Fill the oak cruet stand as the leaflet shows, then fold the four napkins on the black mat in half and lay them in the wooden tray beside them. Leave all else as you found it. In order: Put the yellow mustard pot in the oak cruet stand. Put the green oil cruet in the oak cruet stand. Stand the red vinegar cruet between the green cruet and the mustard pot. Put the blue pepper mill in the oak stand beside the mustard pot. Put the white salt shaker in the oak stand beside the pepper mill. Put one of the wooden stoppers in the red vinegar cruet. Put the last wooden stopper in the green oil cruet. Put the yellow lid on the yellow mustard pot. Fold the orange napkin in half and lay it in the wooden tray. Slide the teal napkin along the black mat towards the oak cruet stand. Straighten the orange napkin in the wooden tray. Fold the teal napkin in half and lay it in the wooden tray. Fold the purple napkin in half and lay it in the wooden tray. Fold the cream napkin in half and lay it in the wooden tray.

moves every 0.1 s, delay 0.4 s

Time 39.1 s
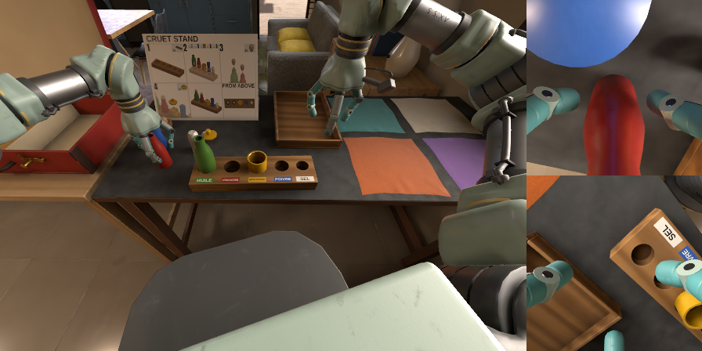C550 R542569356499600500404500472074t500455646i539522647m461523646e601532324 L418601361500600500570500572058t500536647i533481647m467481647e395537294 E484550

Lt500494500i496502500m504503500
Lt500499500i495502500m504502500
Lt500500499i498501500m501500500
Lt500493498i494504498m507504498
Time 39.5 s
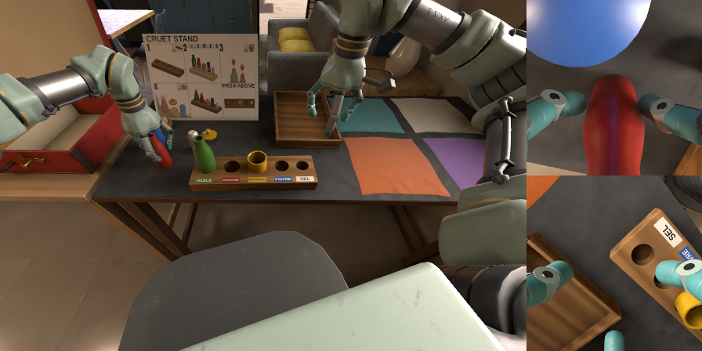C550 R542569356499600500404500472074t500455646i539522647m461523646e601532324 L418601361500600500570500572046t500529647i528484647m472484647e395537294 E484550

Lt500487495i488507495m513507495
Lt500483494i483510492m518510492
Lt500485494
Lm517511492
Lt500487495i484509493
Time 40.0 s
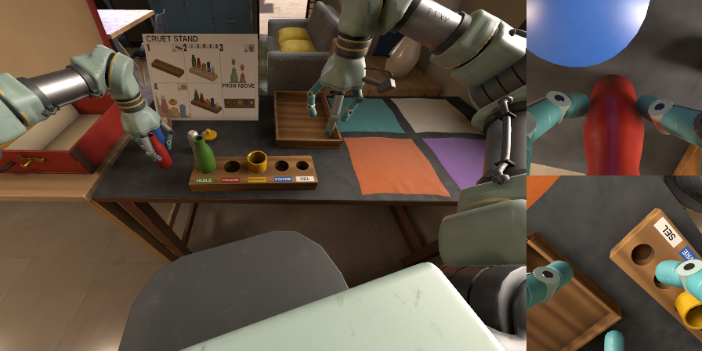C550 R542569356499600500404500472074t500455646i539522647m461523646e601532324 L418601361500600500570500572042t500527647i526485647m474485647e395537294 E484550

hold
hold
hold
hold
L499498498
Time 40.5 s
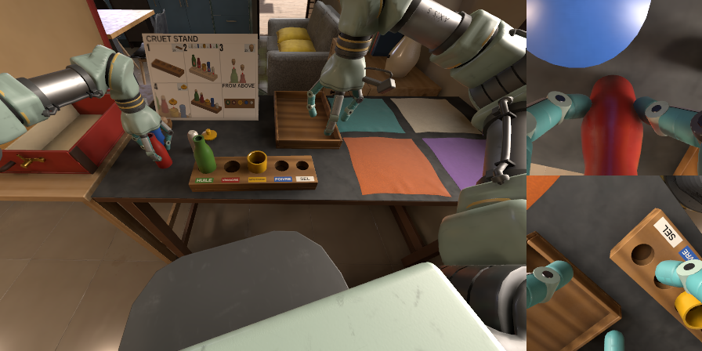C550 R542569356499600500404500472074t500455646i539522647m461523646e601532324 L418601361500600500570500572040t500526646i525486646m475485646e395537294 E484550

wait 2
L500494498
L500489498
L501479498
L501470498i483508493
L501460498
L501454497
L504452497500501500500
L508453498500503500500
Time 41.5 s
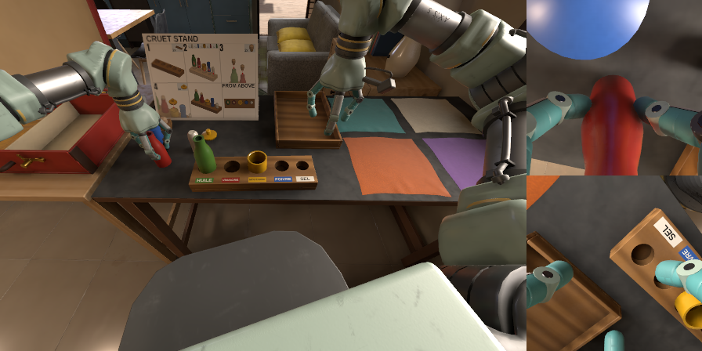C550 R542569356499600500404500472074t500455646i539522647m461523646e601532324 L418598361500600500569500572040t500526646i525486646m475485646e396534294 E484550

L518458499500507500500
L528462500500511500500
L539467501500515500500
L547471502500518500500
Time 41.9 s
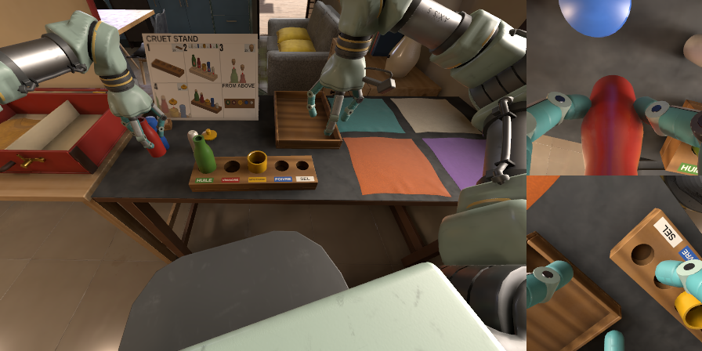C550 R542569356499600500404500472074t500455646i539522647m461523646e601532324 L419584361500600500570500572040t500525646i525486646m474485646e398525293 E484550

L553474502500521500500
L554474502500522500500
L554476501500522500500
L553477499500521500500
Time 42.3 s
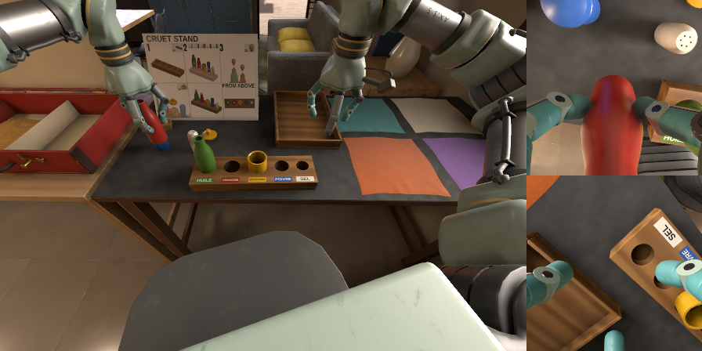C550 R542569356499600500404500472074t500455646i539522647m461523646e601532324 L428572361500600500578500562040t500525646i525486646m474485646e406518295 E484550

L552482494500520500500
L550486488501519500500e526496506
L547492481501518499500
L544498476500517499500i483508493m516512492
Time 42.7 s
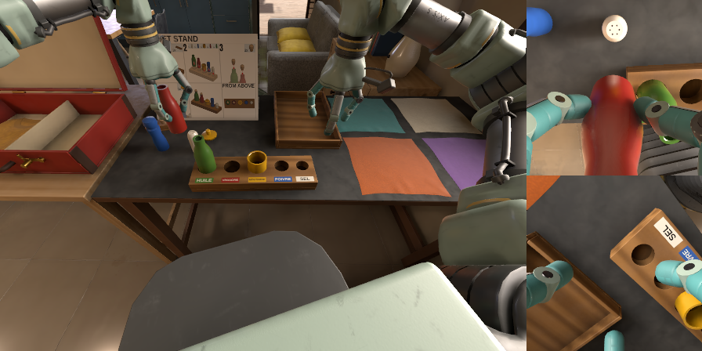C550 R542569356499600500404500472074t500455646i539522647m461523646e601532324 L445565363500600500591500542040t500525646i525486646m474485646e418513298 E484550

L540503473500516499500
L538506473500515500500
L532511476500512500500
L525516481500509500500
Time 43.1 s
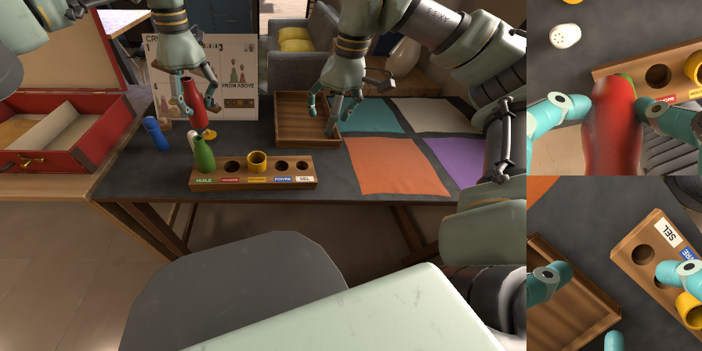C550 R542569356499600500404499472074t500455646i539522647m461523646e601532324 L461561359500600500598500521040t500525646i525486646m474485646e424511299 E484550

L515524488
L507529493500503499500i485509493m518510492
L502533496
L500534498
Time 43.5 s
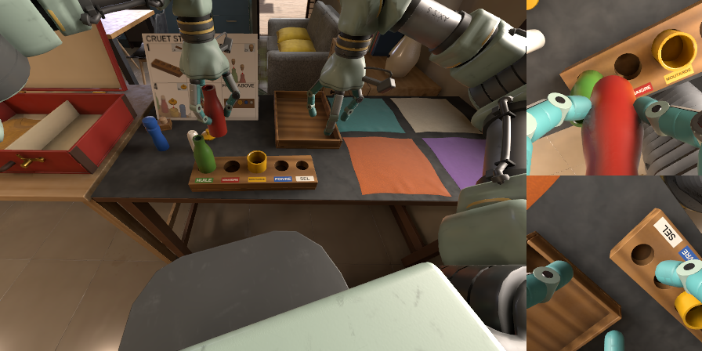C550 R541572354499600500404500472074t500455646i539522647m461523646e600535323 L472566350500600500600500506040t500526646i524485646m474486646e424515298 E484550

L499535498
L499534498
L499532498
L499528498
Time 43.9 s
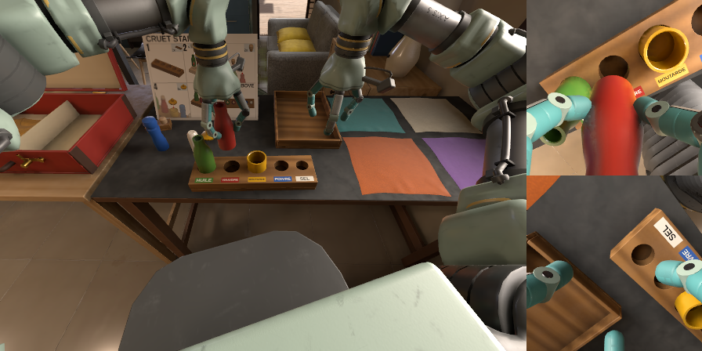C550 R540572354499600500404500472074t500455646i539522647m461523646e600535323 L475576348500600500600500502040t500526646i524485646m474485646e422521300 E484550

L499522499
L499514499
L500508498
hold
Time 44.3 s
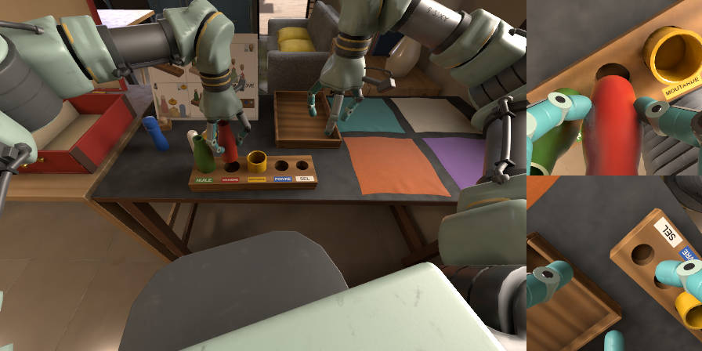C550 R541572354499600500404500472074t500455646i539522647m461523646e600535323 L475587347500600500600500502040t500526646i524486646m474485646e421528302 E484550

hold
hold
hold
L499498499500498500500
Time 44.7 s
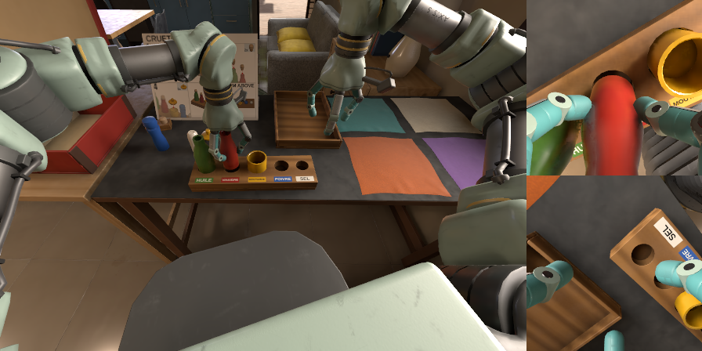C550 R541572354499600500404500472074t500455646i539522647m461523646e600535322 L475593347500600500600500502040t500526646i524486646m474485646e420531302 E484550

L499498499500496500500
L499498499500493500500
L499499499500489500500
L499499499500485500500
L499499499500482500500
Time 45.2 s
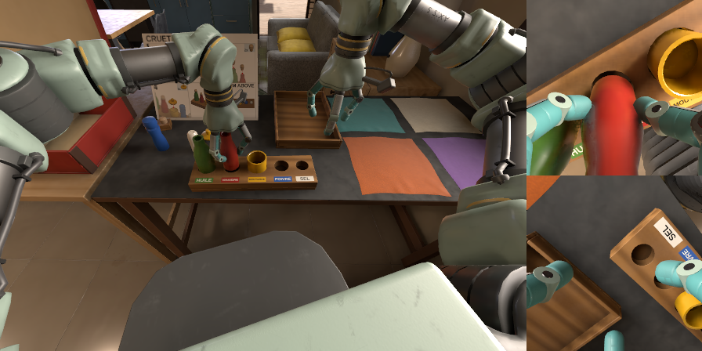C550 R541572354499600500404500472074t500455646i539522647m461523646e600535323 L475593348500600500600500504040t500526646i524486646m474485646e420531302 E484550

L499499499500481500500
L500499499500480500500
L500499499500481500500
L500499499500483500500
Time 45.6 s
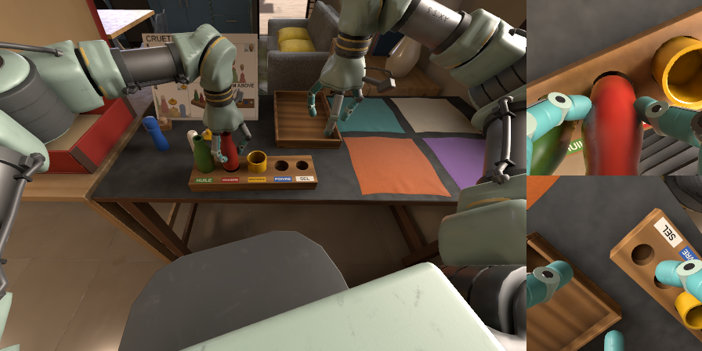C550 R541572354499600500404500472074t500455646i539522647m461523646e600535323 L475593348500600500598500519040t500526646i524486646m474485646e420531303 E484550

L499499499500488500500
L499499499500492500500
L499499499500495500500
hold
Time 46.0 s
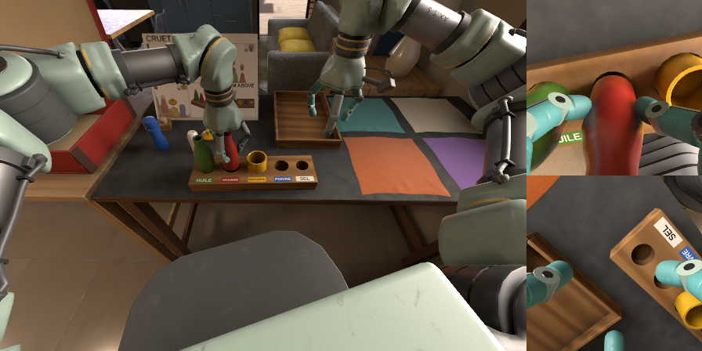C550 R541572354499600500404500472074t500455646i539522647m461523646e600535323 L475593348500600500592500539040t500526646i524486646m474485646e421532303 E484550

hold
hold
hold
hold
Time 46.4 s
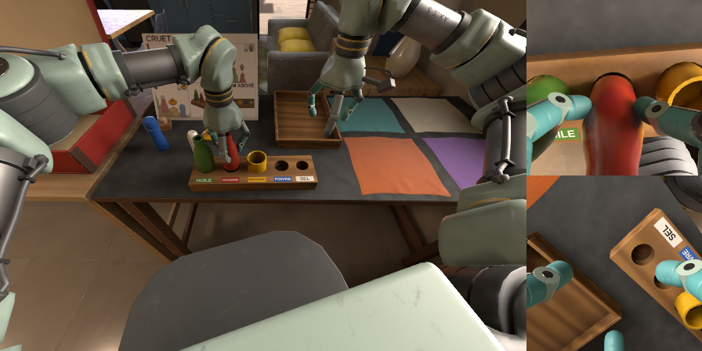C550 R541572354499600500404500472074t500455646i539522647m461523646e600535323 L475594348500600500589500546040t500526646i524486646m474485646e421532303 E484550

L500499498
L500501498
L500504498
L500506499
L499508499
L499509499
L499510499
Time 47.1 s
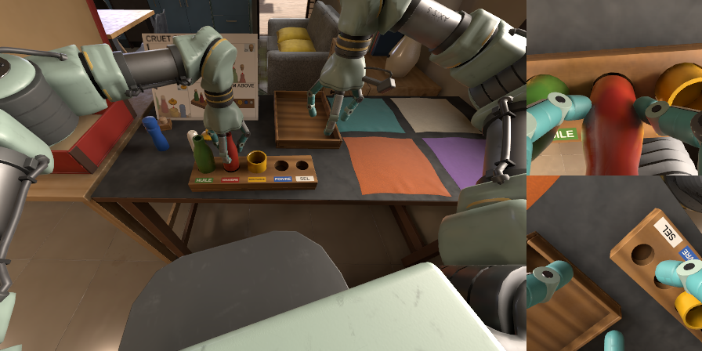C550 R541572354499600500404500472074t500455646i539522647m461523646e600535323 L475594348500600500589500546040t500526646i524486646m474485646e421533303 E484550

L499510498
L499508498
L499506498
L500503499
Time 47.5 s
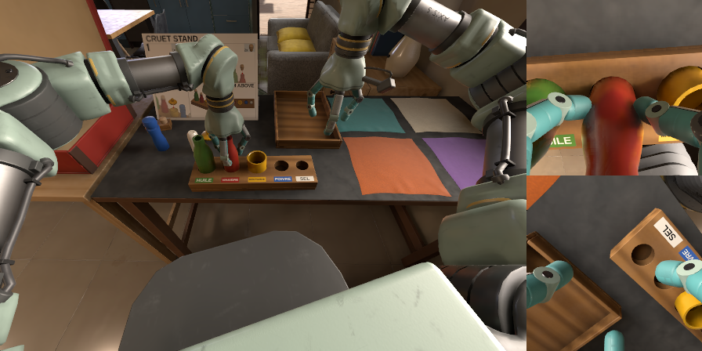C550 R541572354499600500404500472074t500455646i539522647m461523646e600535323 L475598348500600500589500546040t500526646i524486646m474485646e420535303 E484550

Lt499488496m519510492
hold
hold
L499500498t499491497i488507496m514508495
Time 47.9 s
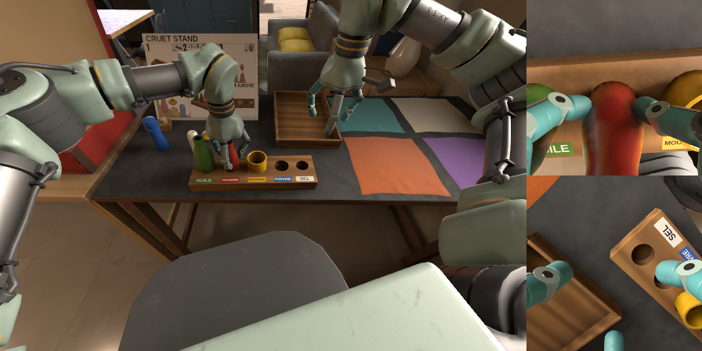C550 R541572354499600500404500472074t500455646i539522647m461523646e600535322 L475600348500600500589500546040t500526646i524486646m474485646e420537304 E484550

Lt500497499i496502499m505503499
Lt500501500i501500500m499500500
Lt500502500i502499500m498499500
Lt500503500i502498500m497498500
Lt500504500i503498500m496498500
Lt500510500i506496500m494497500
Lt500508500i505497500m497498500
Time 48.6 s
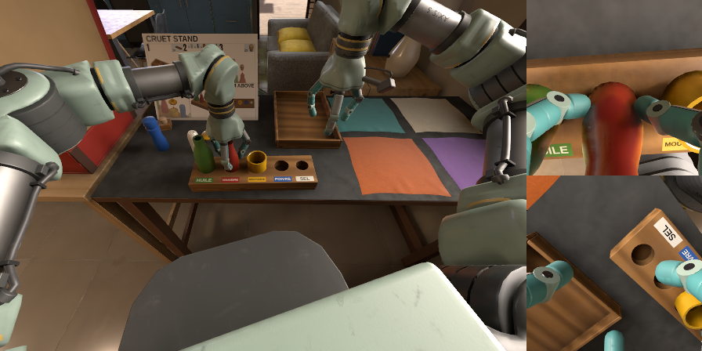C550 R541572354499600500404500472074t500455646i539522647m461523646e600535323 L475601348500600500589500546044t500527647i527485646m473484647e420537304 E484550

Li503499500
hold
hold
hold
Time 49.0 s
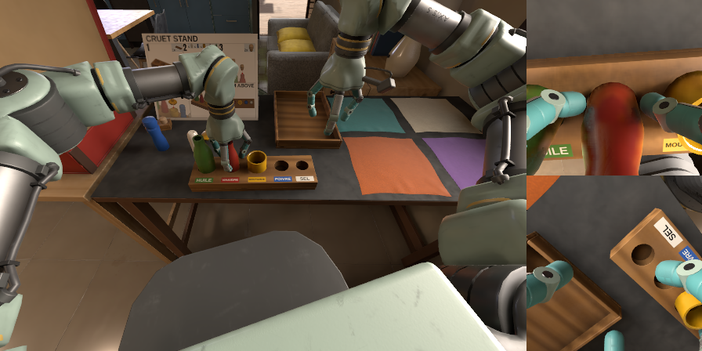C550 R541572354499600500404500472074t500455646i539522647m461523646e600535323 L475601348500600500589500546057t500536647i532482647m468481647e420537304 E484550

L500495499
L500491499e503500501
L500483499
L499476499
L499467499
L499462498
L500458498
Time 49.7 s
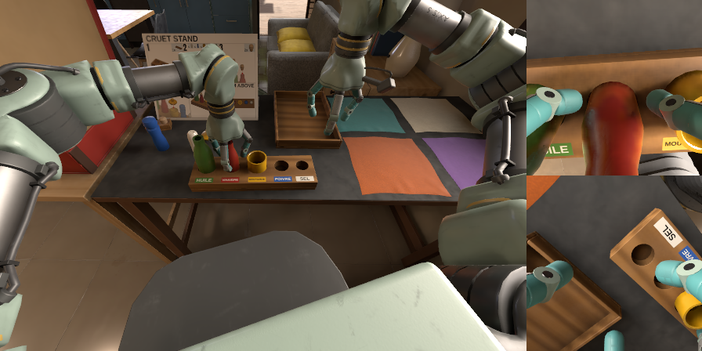C550 R541572354499600500404500472074t500455646i539522647m461523646e600535323 L475599348500600500589500546059t500537647i532482647m468481647e420536304 E484550

L499457498
L497458498
L493461498
L485467497500501500500
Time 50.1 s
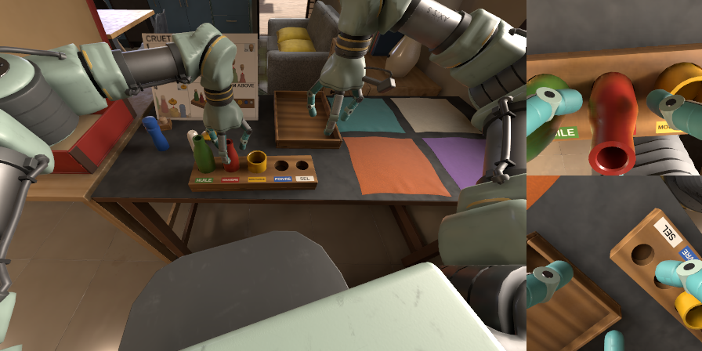C550 R541572354499600500404500472074t500455646i539522647m461523646e600535323 L475590348500600500589500546059t500537647i532482647m468481647e421529302 E484550

L476474495500502500500
L465482494501503500500
L457488493500504500500
L452492492500504500500
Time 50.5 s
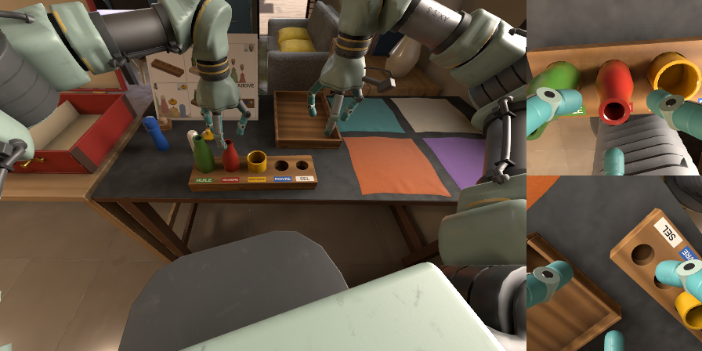C550 R541572354499600500404499472074t500455646i539522647m461523646e600535323 L474577348500600500589500546059t500537647i533482647m468481647e422521300 E484550

L450494492500504500500
L449494491500504500500
L450494492500504500500
L454495492
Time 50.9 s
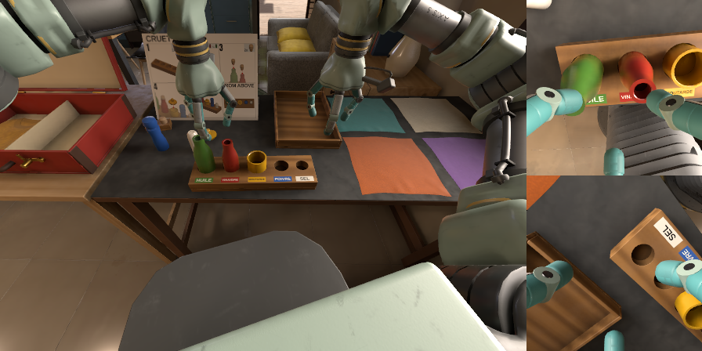C550 R540572354499600500404500472074t500455646i539522647m461523646e600535323 L463571347500600500590500543059t500537647i533482647m468481647e412517295 E484550

L460496493500503500500
L469497494
L478497496500502500500
hold
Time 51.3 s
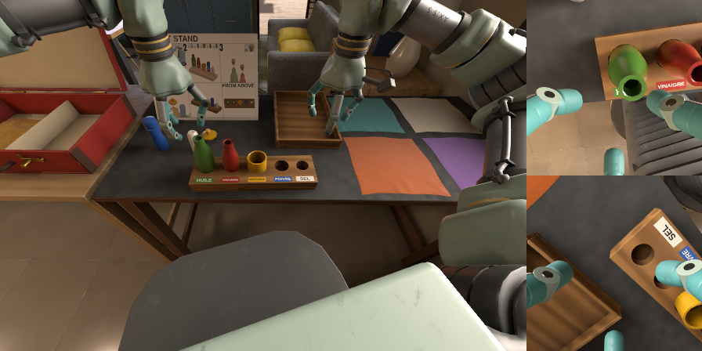C550 R541572354499600500404500472074t500455646i539522647m461523646e600535323 L447569344500600500592500539059t500537647i533482647m468481647e401516289 E484550

L494498498
hold
hold
hold
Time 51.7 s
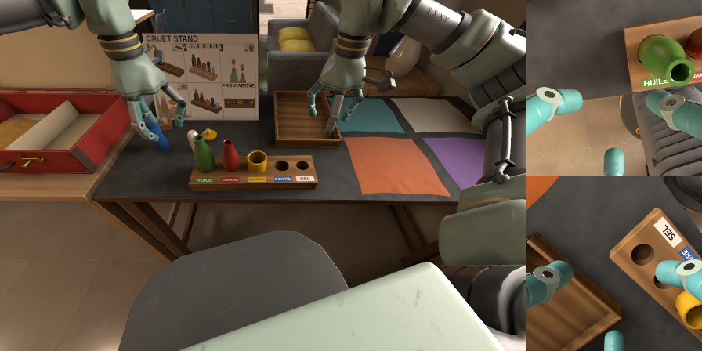C550 R541572354499600500404500472074t500455646i539522647m461523646e600535323 L438569343501600500593499537059t500537647i532482647m468481647e396516285 E484550

B501501499
B506505493
B517513481
L498500501500500500500 B529522467
L495502503 B539529457
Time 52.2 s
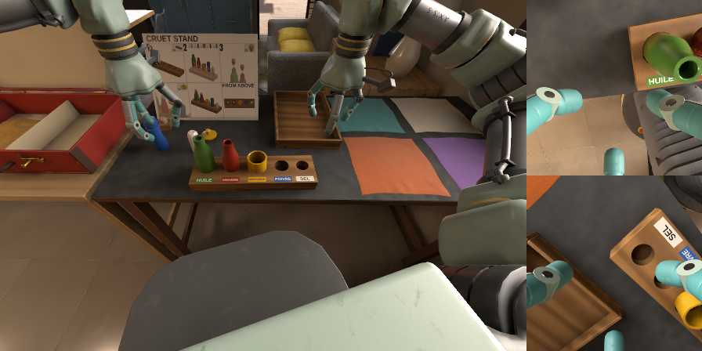C550 R541572354499600500404500472074t500455646i539522647m461523646e600535323 L437569343500600500593500536059t500537647i532482647m468481647e396516285 E484550

B545532451
B547533449
B544532451
B537528457
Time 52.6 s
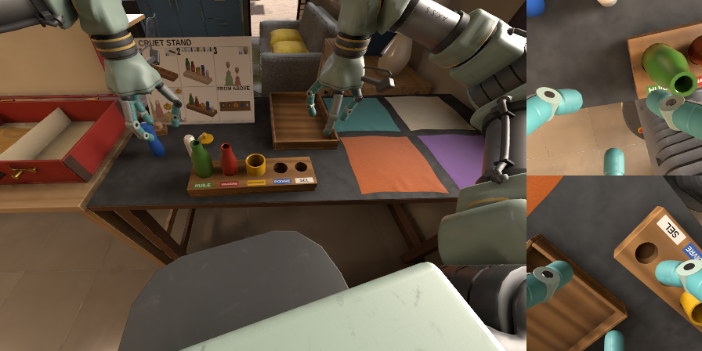C550 R541570358499600501403499475074t500455646i539522647m461523646e597534325 L437567350500600500594500533059t500537647i532482647m468481647e392515298 E484550

B528521468
B516512482
hold
hold
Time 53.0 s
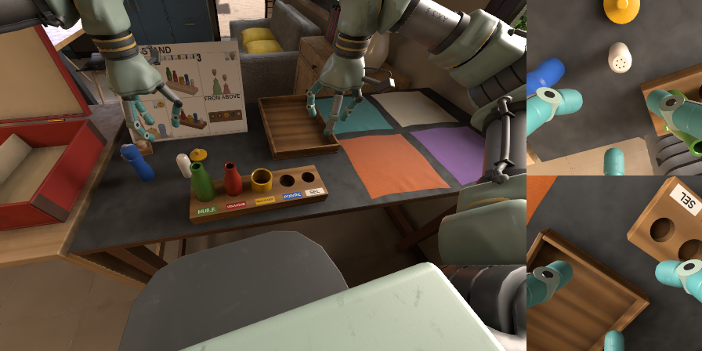C550 R543571355500600500403500475074t500455646i539522647m461523646e601534320 L438568347500600500594500533059t500537647i533482647m468481647e396514292 E484550

hold
hold
hold
hold
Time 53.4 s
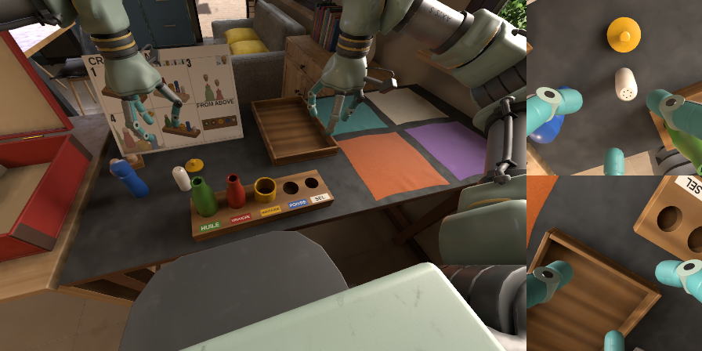C550 R546568353500600500404500472074t500455646i539522647m461523646e606531321 L442565342500600500593500536059t500537647i533482647m468481647e402512283 E484550

hold
hold
hold
hold
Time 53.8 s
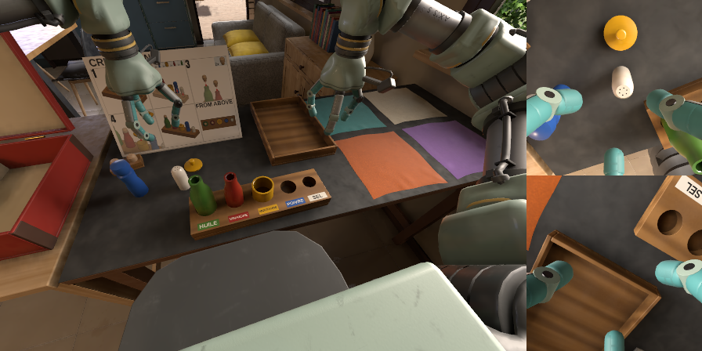C550 R542572356499600500403500474074t500455646i539522647m461523646e600535323 L438569347500600500594500534059t500537647i533482647m468481647e396516290 E484550

hold
R501498499 L496500497t500502500i501499500m498499500
R504498499 L491500495500501500500
R508497500 L483501491
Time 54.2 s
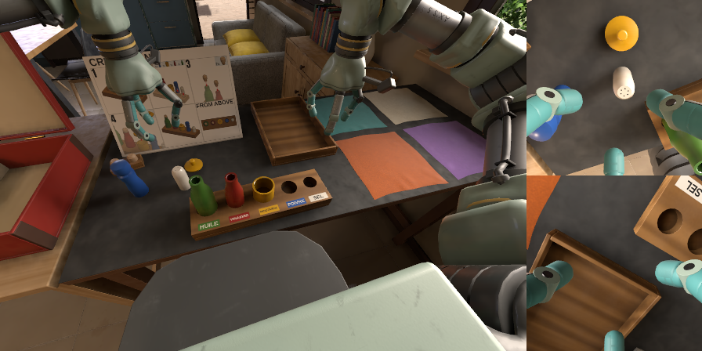C550 R545568354499600500404500472074t500455646i539522647m461523646e605531322 L441565343500600500593500536059t500537647i533482647m468481647e401512285 E484550

R512497501 L475502488500502500500
R517496502 L467504485500503500500
R520496502 L460505483500504500500
R522496502 L457506481500504500500
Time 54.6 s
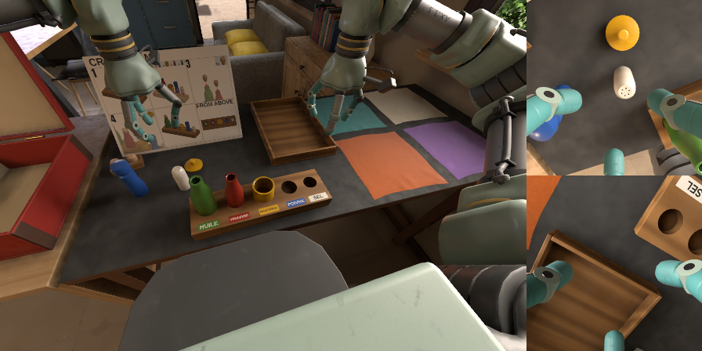C550 R546568354499600500404499472074t500455646i539522647m461523646e605531321 L440565342500600500593500536061t500539647i533481647m467480647e399512284 E484550

R522496503 L456506480500503500500
R523496503 L459507481500503500500
R523495503 L462508483500503500500
R523496503500500499500 L470512487500503500500
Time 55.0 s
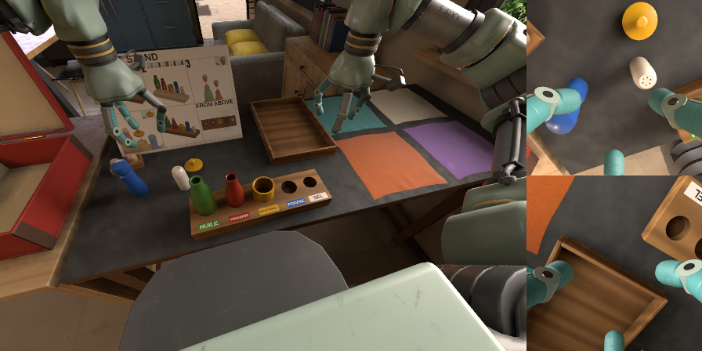C550 R552567355499600500404499472074t500455646i539522647m461523646e609531319 L429567338500600500594500533062t500539647i533481647m466480647e390513277 E484550

R523496503 L478516490
R521496503 L487519493
R519497502 L493520496
R514497501 L498516498
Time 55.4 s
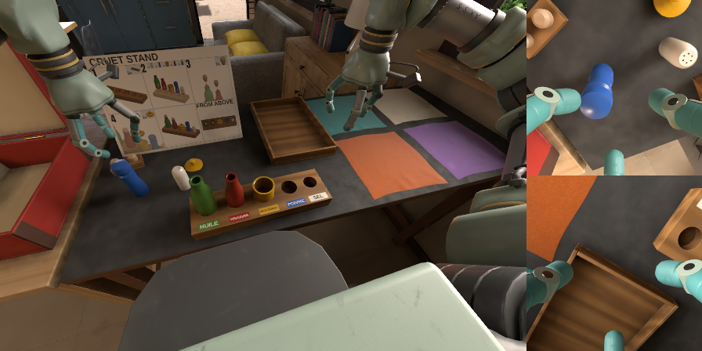C550 R559566356499600500404499472074t500455646i539522647m461523646e613530315 L416569332500600500596500530062t500539647i533481647m466480647e382516269 E484550

R510497501 L500511499
R506498500 L500506499
hold
hold
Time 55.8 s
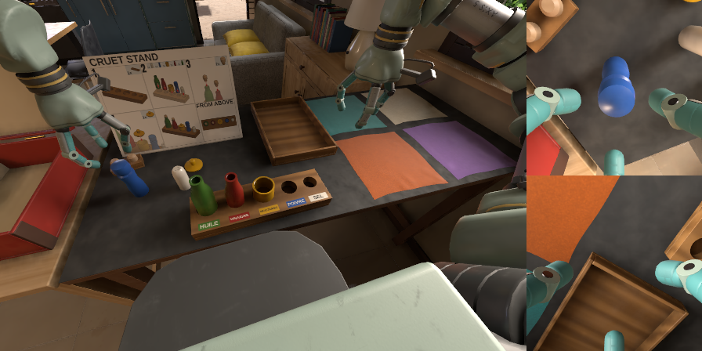C550 R566566358500600500404500472074t500455646i539522647m461523646e616530313 L412576331500600500596500528062t500539647i533481647m466480647e380519268 E484550

hold
hold
L500501498
L500504498
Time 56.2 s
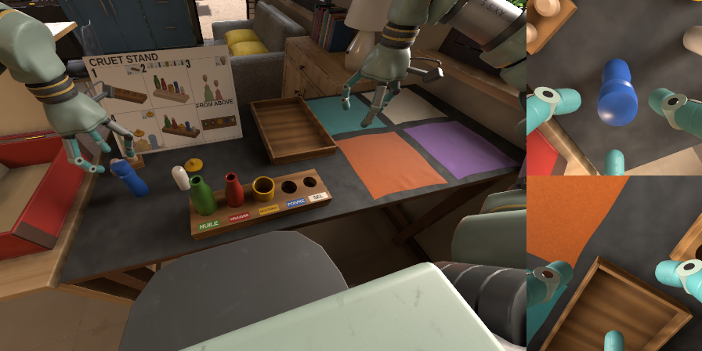C550 R568565358500600500404500472074t500455646i539522647m461523646e616530312 L412578331500600500596500528062t500539647i533481647m466480647e379520268 E484550

L500510498
L501515498
L501520498
L502524498
L501527498
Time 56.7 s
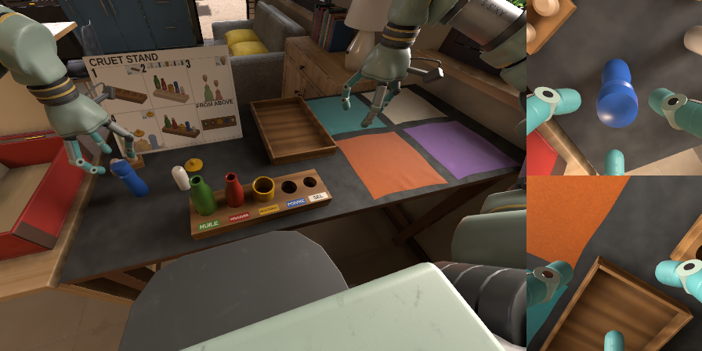C550 R568565358500600500404500472074t500455646i539522647m461523646e616530312 L412579331500600500596500528062t500539647i533481647m466480647e379521268 E484550

L502528498
L501526498
L502522498
L501516498
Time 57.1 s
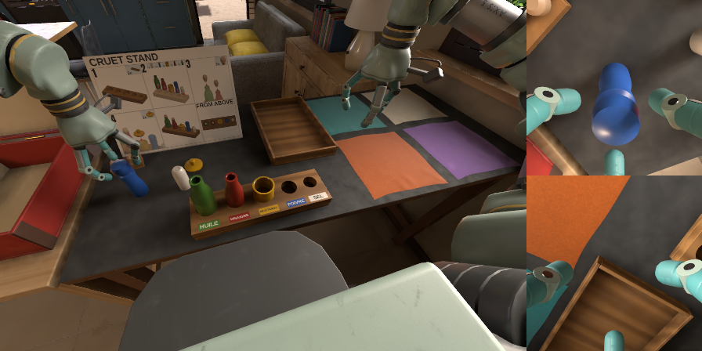C550 R568565358500600500404500472074t500455646i539522647m461523646e616530312 L412587330500600500596500528062t500539647i533481647m466480647e378526269 E484550

L501511498
L500506499
hold
hold
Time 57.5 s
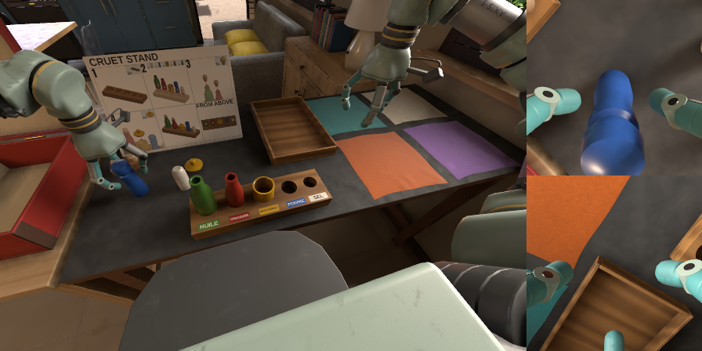C550 R568565358500600500404500472074t500455646i539522647m461523646e616530312 L413595330500600500596500528062t500539647i533481647m466480647e377530269 E484550

hold
hold
Lt500494500i496502500m504503500
hold
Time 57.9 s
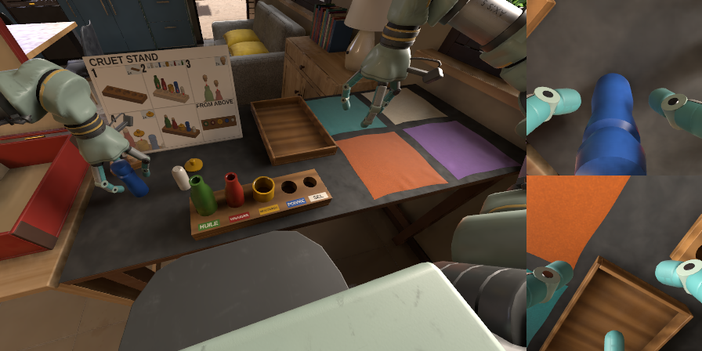C550 R568565358500600500404500472074t500455646i539522647m461523646e616530312 L413597330500600500596500528062t500539647i533481647m466480647e377531269 E484550

Lt500494500i496502500m505503500
Lt500494500i496502500m505503500
Lt500494500i496502500m505502500
Lt500494500i496502500m505503500
Lt500494500i496502500m505503500
Lt500494500i496502500m505503500
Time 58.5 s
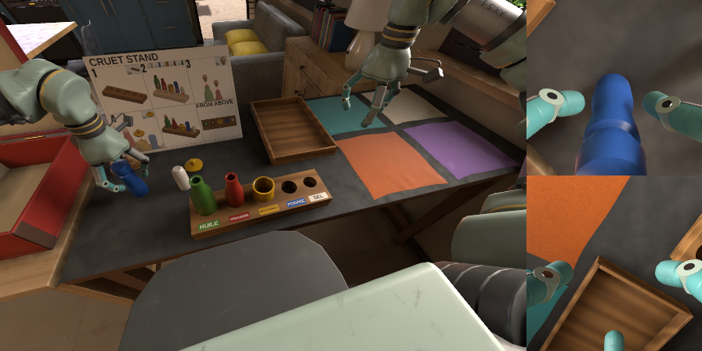C550 R568565358500600500404500472074t500455646i539522647m461523646e616530312 L413597330500600500596500528052t500533647i530483646m470483647e377531269 E484550

Lt500494500i496502500m505503500
Lt500494500i496502500m505503500
Lt500494500i496503500m501500500
Lt500498499i499501500m503501499
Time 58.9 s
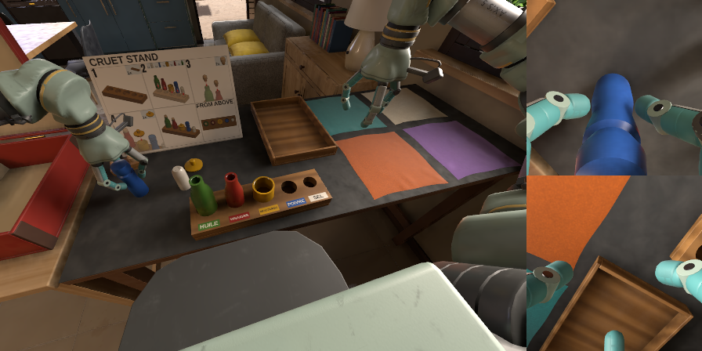C550 R568565358500600500404500472074t500455646i539522647m461523646e616530312 L413597330500600500596500528039t500525647i525485646m476486647e377531269 E484550

Lt500494497i493505497m509505496
Lt500490495i487508494m515510493
Li488507494m513509493
Lt500491496i488506495m512508494
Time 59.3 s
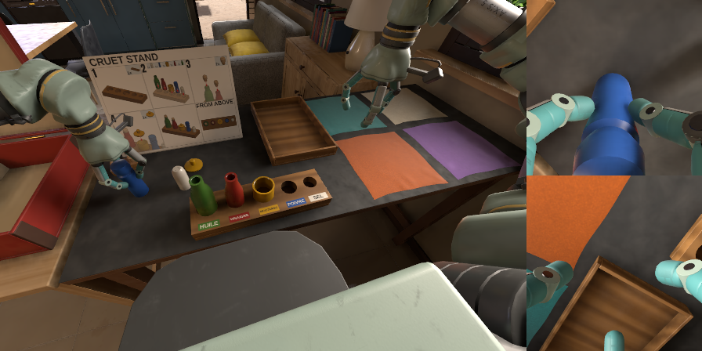C550 R568565358500600500404500472074t500455646i539522647m461523646e616530312 L413597330500600500596500528032t500521648i523487647m478487648e377531270 E484550

hold
hold
L500494499
L500489499
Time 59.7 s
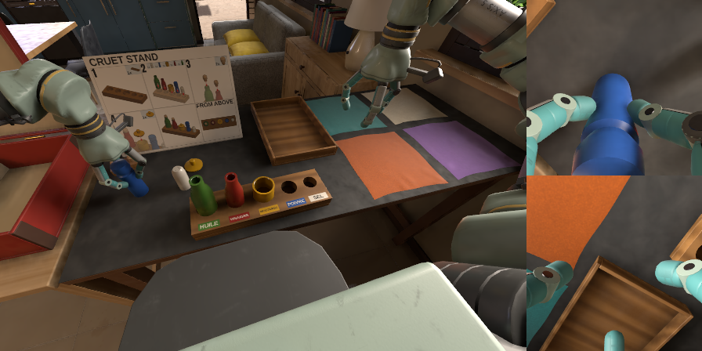C550 R568565358500600500404500472074t500455646i539522647m461523646e616530312 L413597330500600500596500528030t500520647i522488646m479488647e377531269 E484550

L501480499
L501471499
L502461499
L502455499t500490495i487506494m514508493
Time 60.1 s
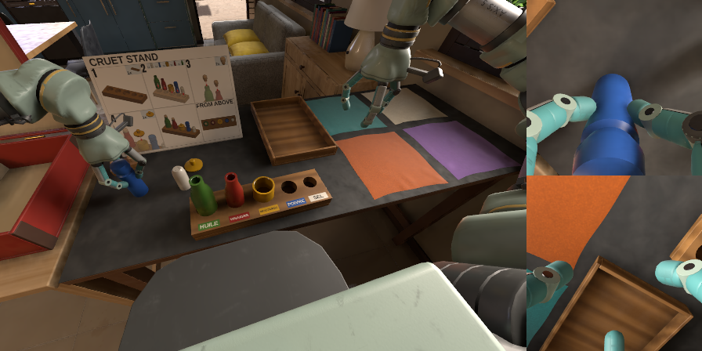C550 R568565358500600500404500472074t500455646i539522647m461523646e616530312 L413596330500600500596500528030t500520647i522488646m479488646e377531269 E484550

L504453500t500488495i485507494m516509493
L506454501t500487494i483508492m517510491
L514459502
L524466504
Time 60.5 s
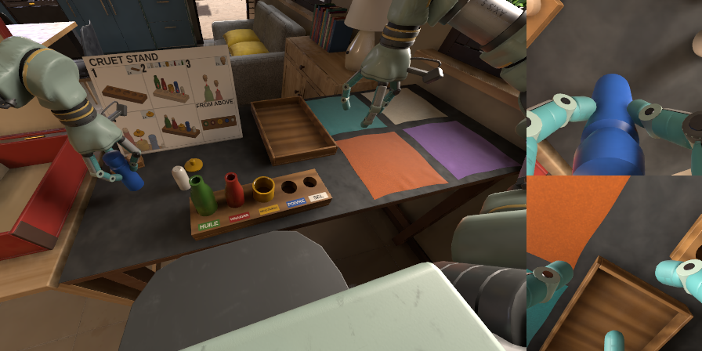C550 R568565358500600500404500472074t500455646i539522647m461523646e616530312 L414585330500600500596500528030t500520646i522488646m479488646e378525269 E484550

L538477506
L550486508
L559493510
L563496511
